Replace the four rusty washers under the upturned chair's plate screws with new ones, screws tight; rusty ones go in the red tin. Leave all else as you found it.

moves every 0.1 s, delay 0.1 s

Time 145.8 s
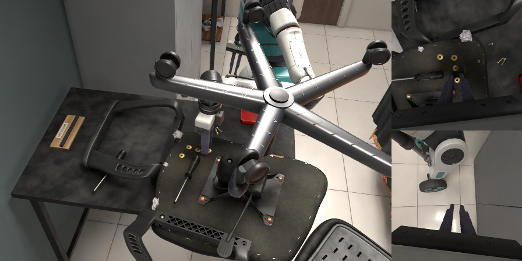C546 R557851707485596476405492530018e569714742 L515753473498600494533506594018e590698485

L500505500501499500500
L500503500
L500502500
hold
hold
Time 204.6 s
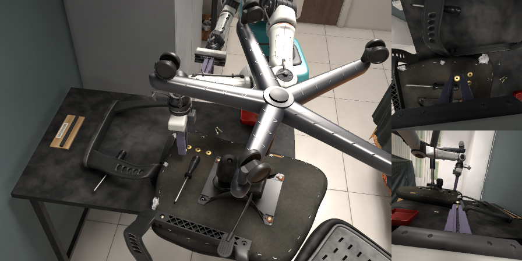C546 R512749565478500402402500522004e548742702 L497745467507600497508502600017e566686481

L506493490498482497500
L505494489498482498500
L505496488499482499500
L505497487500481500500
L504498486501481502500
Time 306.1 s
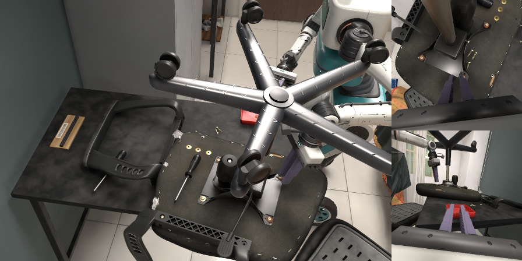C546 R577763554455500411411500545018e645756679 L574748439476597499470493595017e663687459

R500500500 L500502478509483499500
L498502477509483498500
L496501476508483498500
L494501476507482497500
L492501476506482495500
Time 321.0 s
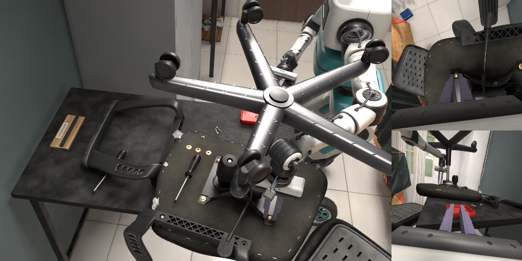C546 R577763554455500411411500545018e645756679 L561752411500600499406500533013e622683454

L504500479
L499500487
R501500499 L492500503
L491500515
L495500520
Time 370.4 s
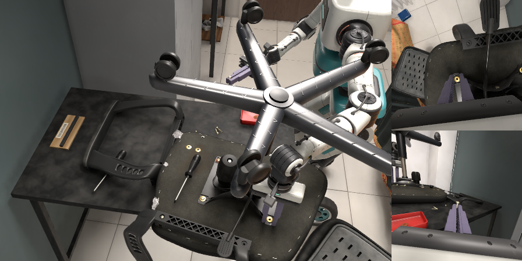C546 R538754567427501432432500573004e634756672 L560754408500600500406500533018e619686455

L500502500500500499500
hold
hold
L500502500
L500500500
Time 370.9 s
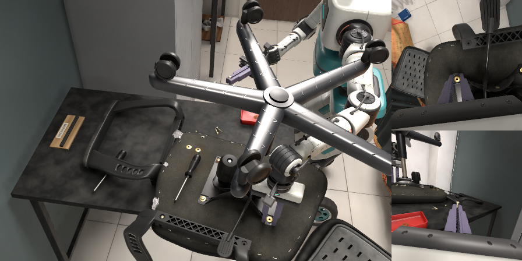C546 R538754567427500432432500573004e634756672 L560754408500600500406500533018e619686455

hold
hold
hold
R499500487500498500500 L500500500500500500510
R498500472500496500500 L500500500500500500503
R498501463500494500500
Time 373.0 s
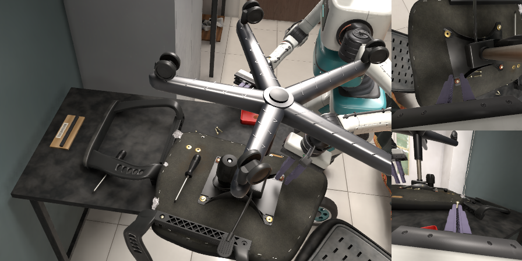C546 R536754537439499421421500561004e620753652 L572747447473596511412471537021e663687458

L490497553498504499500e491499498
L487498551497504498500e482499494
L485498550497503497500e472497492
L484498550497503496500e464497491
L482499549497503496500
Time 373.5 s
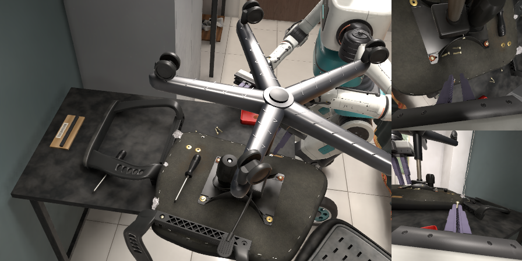C546 R536754537439500421421500561004e620753652 L565745475478597507413477543021e651685455

L481499549497503496500
L481499548497503495500
L480499547497503495500
L479500548498504495500
L478500548498504496500
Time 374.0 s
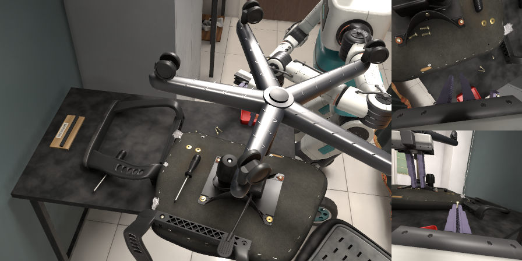C546 R536754537439500421421500561004e620753652 L556745499487599502414487549021e625685454

L478500547498504496500
L478500547499505495500
L478500548500505495500e446501531
L479500547500505496500e452499533
L483500538500505497500e464499529
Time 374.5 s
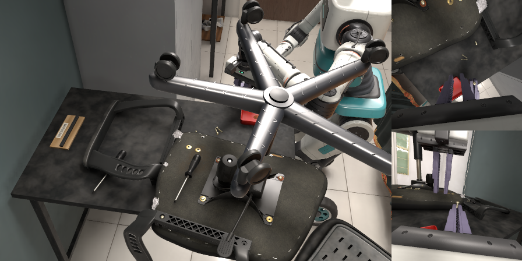C546 R536754537439500421421500561004e620753652 L543745525497600500417497556021e591687467

L488500527501504498500
L494499514501502499500
hold
hold
hold
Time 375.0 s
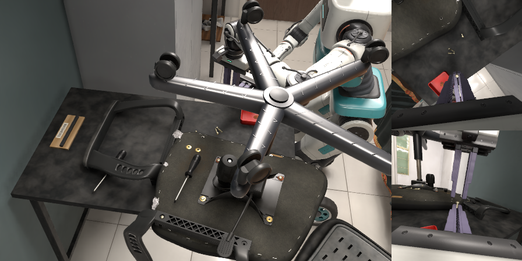C546 R536754537439499421421500561004e620753652 L538745538501600500421501561021e580687477

L499505500500500501500
L499509500
L500510500
L500508500501500500500
L500506500
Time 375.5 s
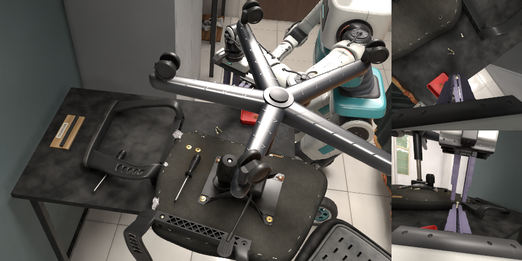C546 R536754537439500421421500561004e620753652 L537748538500600500421500561021e580688476

L500504500
hold
hold
hold
L499500500500500500486
hold
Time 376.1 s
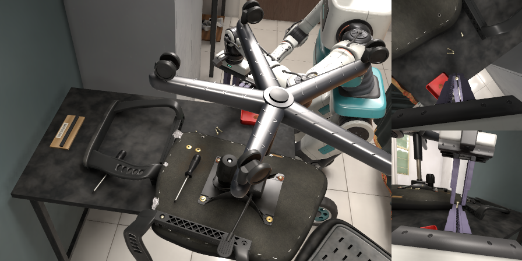C546 R536754537439500421421500561004e620753652 L537750538500600501421499561021e580688476

L500500500
hold
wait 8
R500500500500500500514
hold
hold
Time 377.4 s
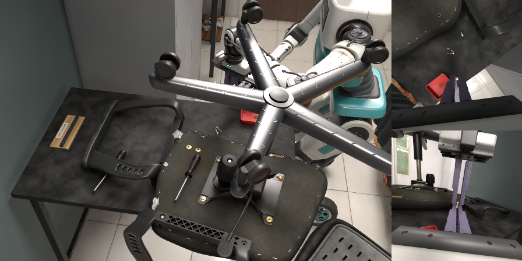C546 R536754537439500421421500561004e620753652 L537750538500600501421500561011e580688476

hold
hold
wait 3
L500494500
L500484500
L503485492500500502500
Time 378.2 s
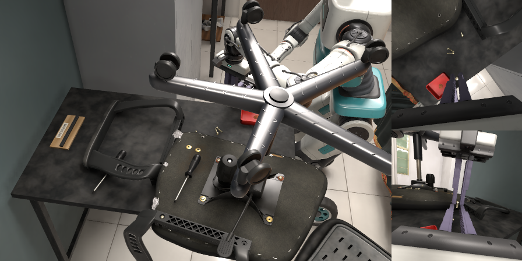C546 R536754537439500421421500561018e620753652 L537749538500600501421499561011e580688476

L509497478501500505500
R501500507500501500500 L513505466503499507500
R501500520501503500500 L516507459505499508500
R501500532500505500500 L517505456505499509500
R502500538500506500500 L518502455504499509500
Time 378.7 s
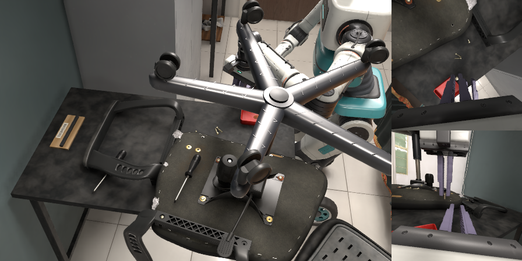C546 R537754541437500422422500563018e621754656 L542747524489599505421489560011e597687463

R503500541500507500500 L518499454504498508500
R502500542500507500500 L518497454505498508500e573494485
R502500537500506500500 L519495454505498508500
R501499528500505500500 L518494455505497507500
R501500517500504500500e514503505 L517494454506497506500
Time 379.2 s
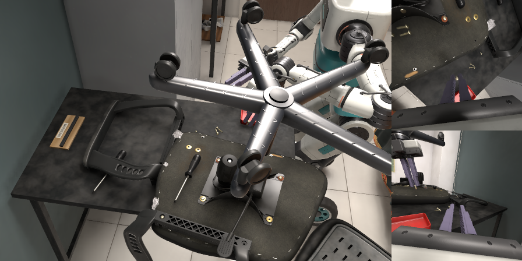C546 R538754564428501431431500572018e632756671 L554746497471595514423468555011e644684454

R500500507e509503499 L517494453506497506500e555504510
L516494453505497506500e545508511
L515495453504496505500
L514497452504496503500
L513499451504496501500
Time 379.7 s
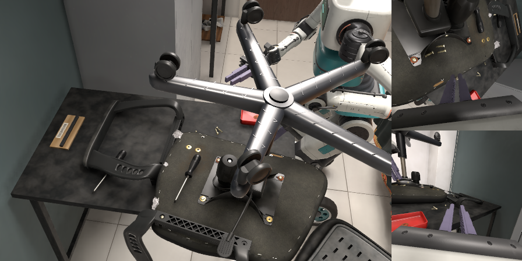C546 R538754567426501432432500574018e634756671 L563743471459589521424454546011e666686460

L510501450503496500500e505507502
L508502450502496499500
L506504450501495497500
L503506449500495494500
L499508449498495492500
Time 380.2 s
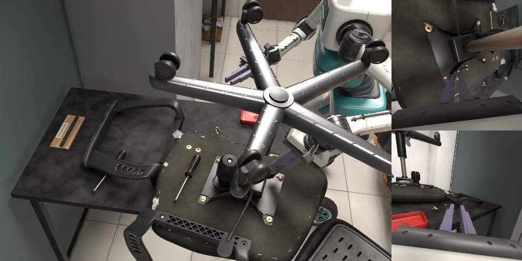C546 R538754567426501433433500574018e634756671 L568743446459588523420453537011e665688459

L495509449495495489500
L492508451493496486500
L489507456491496485500
L487506462490497484500
L486504468490498484500
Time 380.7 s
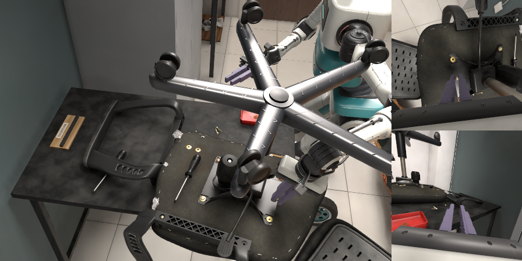C546 R538754567426501433433500574018e634756671 L565748417480597512409477533011e636683453

L486503475491498486500
L489502483492499489500
L493501490495500493500
L496500496497500497500
hold
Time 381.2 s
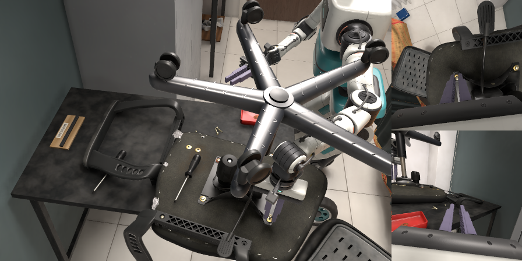C546 R538754567426501433433500574018e634756671 L560749407500600501406499533011e617685455

hold
hold
L501500503
L503500505
L503501504
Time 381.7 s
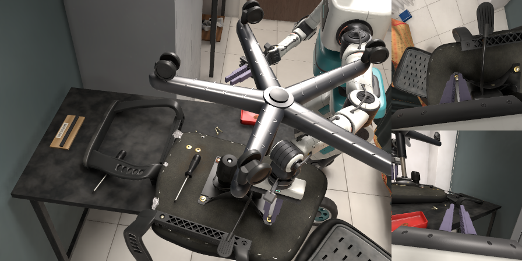C546 R538754567426501433433500574018e634756671 L560749408500600500406500533011e618685455

L501503502501500501500
hold
hold
hold
L499501500
hold
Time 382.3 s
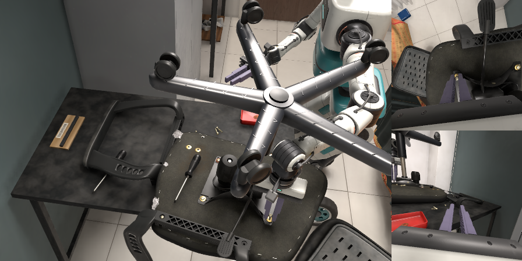C546 R538754567426501433433500574018e634756671 L561750409499600501406499533011e620685455

L500502500
L500502500
L500502500
L500502500
hold
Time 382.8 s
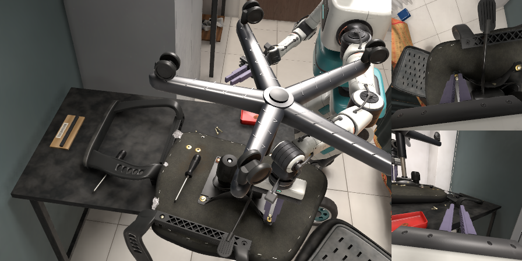C546 R538754567426501433433500574018e634756671 L560750409499600500406499533011e620685455

hold
L500501500
L500502500
hold
hold
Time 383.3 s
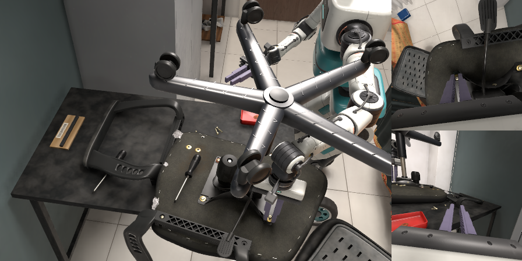C546 R538754567426501433433500574018e634756671 L560751409499600500406499533011e620685455

L500501500500500500510
L500501500500500500503
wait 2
L500501500
L500502500
L498502502
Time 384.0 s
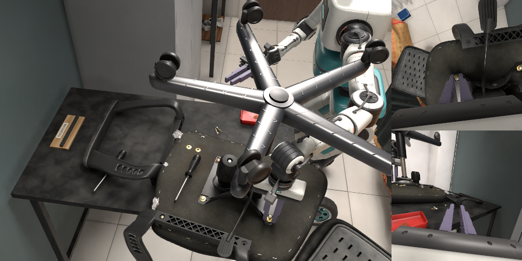C546 R538754567426501433433500574018e634756671 L560752409499600500406499533014e620685455

L493501506
L489500503
L487500495
L494500492
L508500497
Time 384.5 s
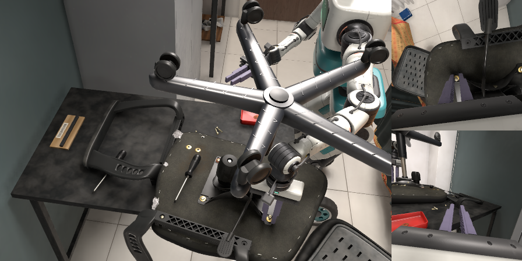C546 R538754567426501432432500574018e634756671 L559752407501600500405501532015e616686456

L516500504
L516500510
L507500510
L492499503
L484499495
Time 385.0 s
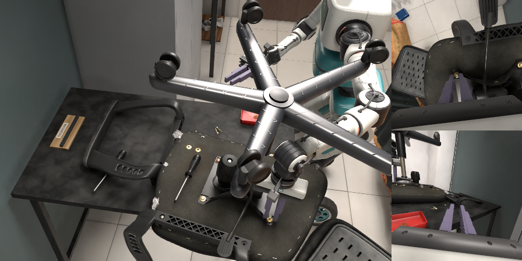C546 R538754567426501433433500574018e634756671 L561752411499600500406499533014e622684454

L485500489
L493500490
L509500497
R500500501 L516500504
R500500500 L516500511
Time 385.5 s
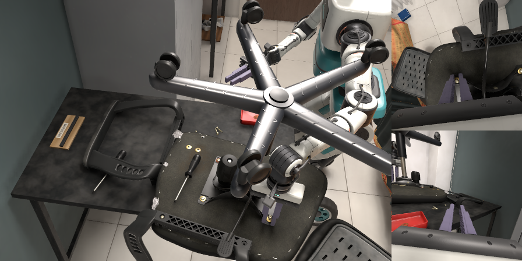C546 R538754567426501433433500574018e634756671 L560752407499600500406499533014e618685455

L508500510
L492499504
L484499495
L484500489
L493500490
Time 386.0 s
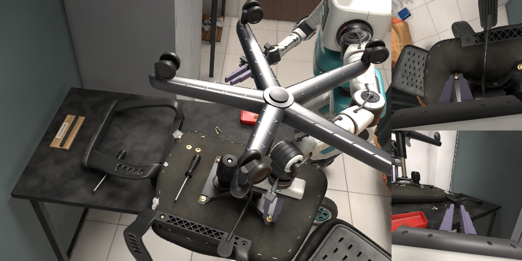C546 R538754567426501432432500574018e634756671 L560752410500600500405500532015e620685455

L509500497
R500500501 L516500505
L516500510e528495494
L507500509e511500497
L492500504
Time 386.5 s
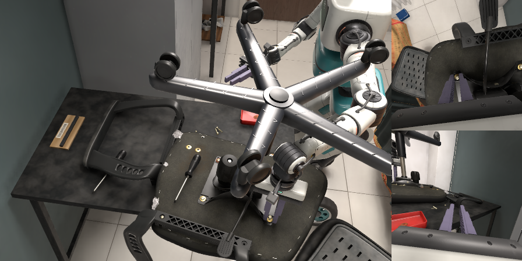C546 R537754567426501433433500574018e634756672 L562752411498600500406498534015e624684454

R500500499 L484499496
L484500489
L493500490
L509500497
R500500501 L516500504
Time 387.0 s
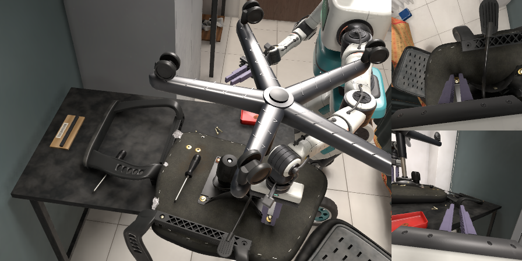C546 R538754567426501432432500574018e634756671 L559752407501600501405500533014e616686456

L516500510
R501499500 L507499510
L492499504
L484499495
L484500489
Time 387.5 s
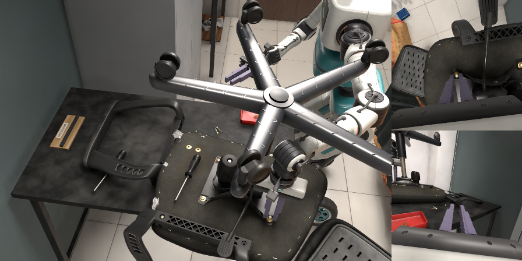C546 R538754567426501432432500574018e634756671 L561752410500600500405500533015e620685455

L493500490
L509500497
L516500504
L516500510
L510500507
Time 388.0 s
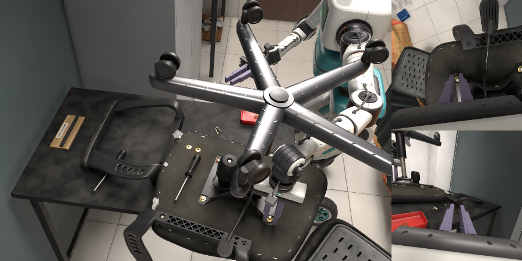C546 R538754567426501433433500574018e634756671 L561752409498600500406498534015e624684454

L499499496
R500500499 L495499489500499498500
L496500492
R500500500 L498500498
hold
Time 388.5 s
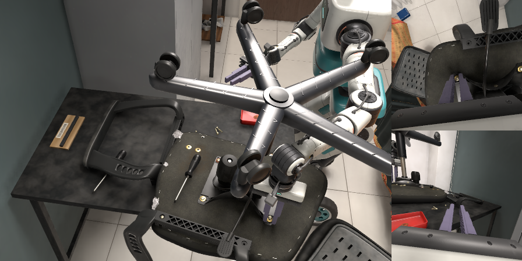C546 R538754567426501432432500574018e634756671 L560752408499600501406499533014e619685455

hold
hold
L495501506
L491501509
L489500502
L489500495
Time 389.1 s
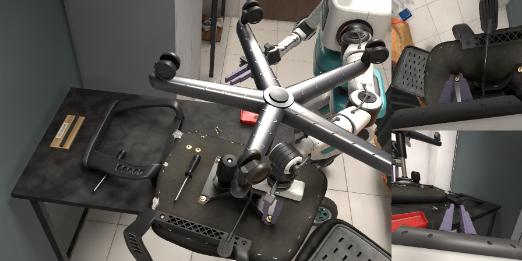C546 R538754567426501432432500574018e634756671 L560752409501600500405501532015e618685455

L501500494
L513500501500501502500
L517500508
L513499512
L499499507
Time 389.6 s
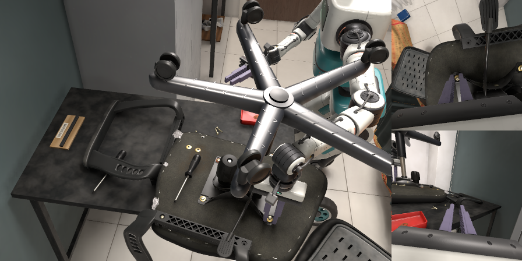C546 R537754567426501433433500574018e634756671 L561752409498600500406498534015e622684454

L487499499
L483500492
L486500489
L500500493
L513500500
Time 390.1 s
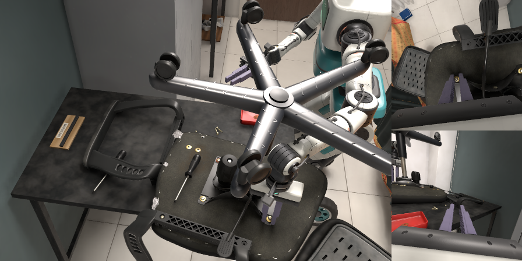C546 R538754567426501432432500574018e634756671 L559752407501600500405501532015e616686456

R500500501 L509500503
L500500502
R500500500 L498500501
hold
L499500500
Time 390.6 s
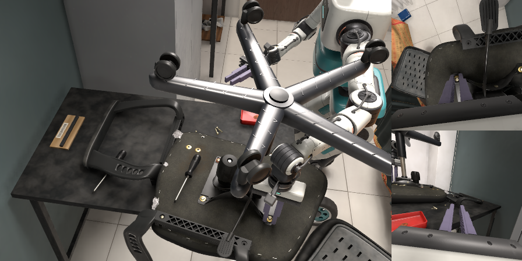C546 R538754567426501433433500574018e634756671 L560752408500600500406500533014e619685455

hold
hold
L500502500
L499503500
L494502501
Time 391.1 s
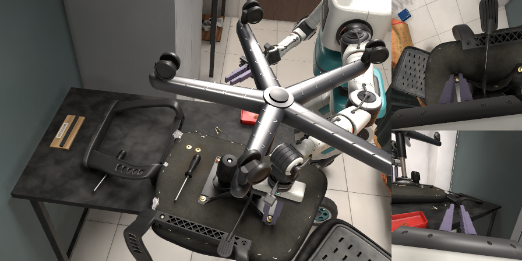C546 R538754567426501433433500574018e634756671 L560753408500600500406500533014e619685455

L489501502
L487500498
L489500494
L501500496
L514500501
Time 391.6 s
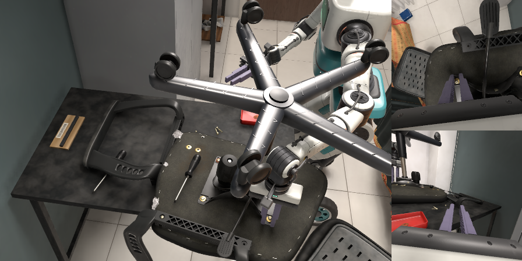C546 R538754567426501432432500574018e634756671 L559753406501600500405501532015e614686456

L518500507
L512500509
L499500505500499498500
R501500499 L486500499
L483500493
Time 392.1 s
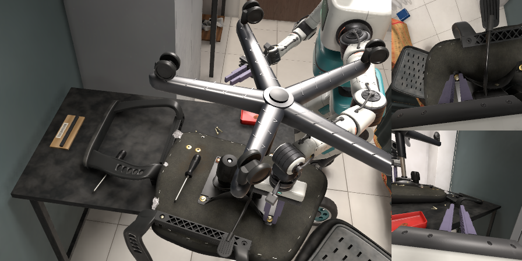C546 R538754567426501433433500574018e634756671 L561753409499600500406499533014e621684455

R500500500 L487500492
R499500501 L501500496
L515500502
L519500507
L512500509
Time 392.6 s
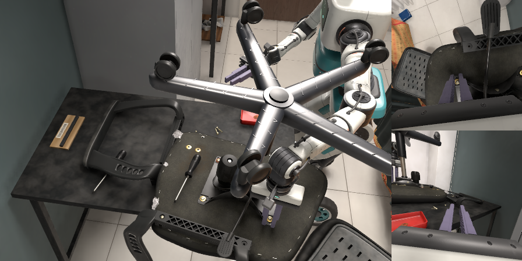C546 R538754567426501433433500574018e634756671 L560753407499600500406499533015e620684455

L499500506
L486500499
R500500499 L483500493
R500501500 L487500492
L501500496
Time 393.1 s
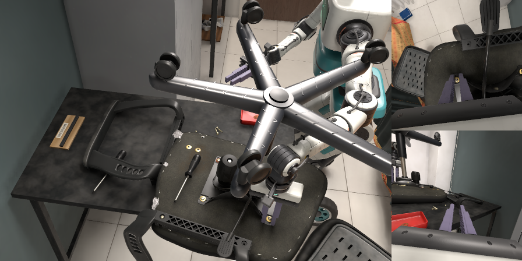C546 R538754567426501432432500574018e634756671 L559753406502600500405502532015e613687456

L514500502
L518500507
L512500509e520495495
L499500505e498503500
R500499499 L486500499
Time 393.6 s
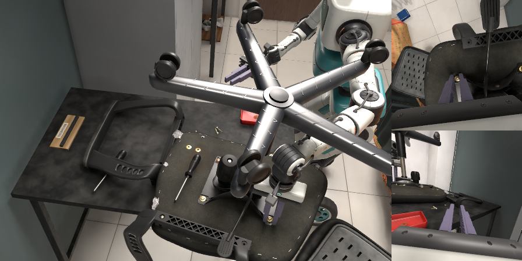C546 R537754567426501433433500574018e634756671 L561753409498600500406499533015e622684455

L483500493
L488500492
L501500496
R500500501 L514500502
L518500507
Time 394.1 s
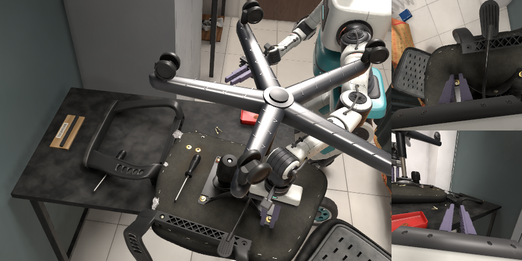C546 R538754567426501432432500574018e634756671 L559753406501600500405501533014e614686456

L512500508
L499500505
R501500499 L486500499
R500500499 L483500493
R499500500 L487500492
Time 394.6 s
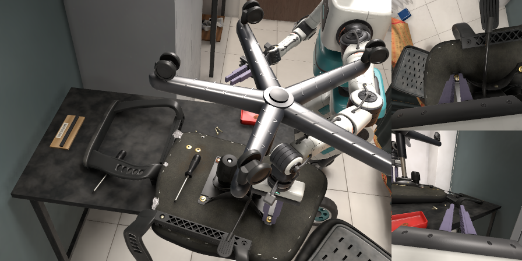C546 R538754567426500432432500574018e634756671 L560753408501600500405501532015e618685455

L501500496
L514500502
L518500507
L512500509
L499500505
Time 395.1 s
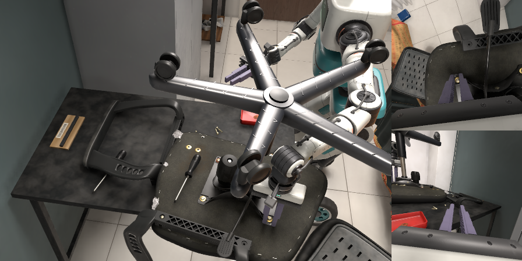C546 R538754567426501433433500574018e634756672 L561753408499600500406499533015e620684455

L486500499
R500500499 L483499493
R500501500 L487500493
L496500500
L504500507
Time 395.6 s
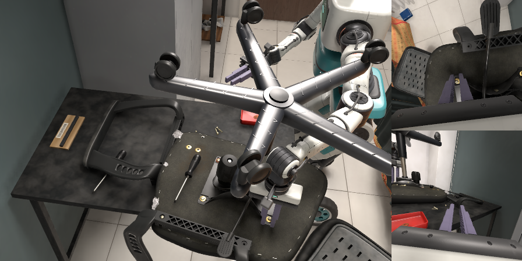C546 R538754567426501432432500574018e634756671 L559753406502600500405502532015e613687456

L505500509
L503500504
L501500501
hold
L499500500
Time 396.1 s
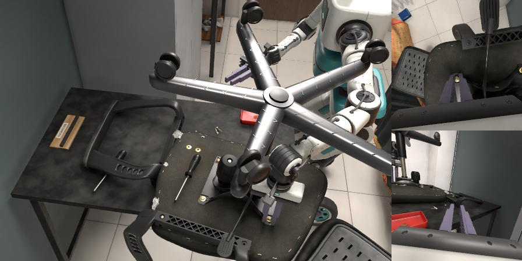C546 R538754567426501433433500574018e634756672 L560753408500600500406500533014e619685455

L494500501
L489500502
L487499497
R499500500 L489500493
L501500496
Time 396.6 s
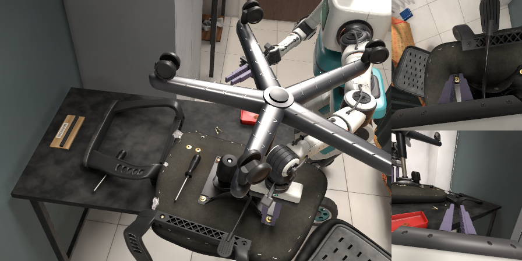C546 R538754567426501432432500574018e634756672 L559753406502600500405502532015e613687457

L515500501
L518500507
L512500509
L499499505
R501500499 L487499499
